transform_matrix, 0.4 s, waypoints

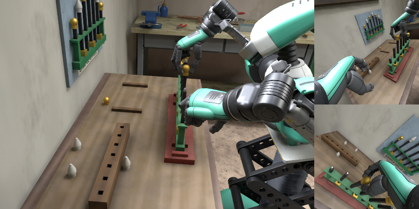R 452 59 276, 1 1 -100, 100 10 1, 18, tips 15 29 125, 24 61 126, 6 63 125, -10 43 56, -22 42 51. L 419 388 279, 3 -43 -90, -85 47 -25, 42, tips 15 -18 125, 24 -76 126, 6 -75 125, -10 -40 66, -21 -39 60. Base. Camera 497 935 615, 5 -88 -48, -100 -8 5
right matrix: -0.098 0.995 0.007 0.452 0.995 0.098 0.011 0.059 0.010 0.008 -1.000 0.276; gripper: 0.018; thumb: 0.015 0.029 0.125; index: 0.024 0.061 0.126; middle: 0.006 0.063 0.125; ring: -0.010 0.043 0.056; little: -0.022 0.042 0.051
left matrix: -0.531 -0.847 0.031 0.419 -0.773 0.470 -0.426 0.388 0.346 -0.250 -0.904 0.279; gripper: 0.042; thumb: 0.015 -0.018 0.125; index: 0.024 -0.076 0.126; middle: 0.006 -0.075 0.125; ring: -0.010 -0.040 0.066; little: -0.021 -0.039 0.060
base: 0.000 0.000 0.000

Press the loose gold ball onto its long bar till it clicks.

right matrix: -0.098 0.995 0.007 0.450 0.995 0.098 0.011 0.058 0.010 0.008 -1.000 0.294; gripper: 0.030; thumb: 0.015 0.024 0.125; index: 0.024 0.069 0.126; middle: 0.006 0.069 0.125; ring: -0.010 0.041 0.061; little: -0.022 0.040 0.057
left gripper: 0.043
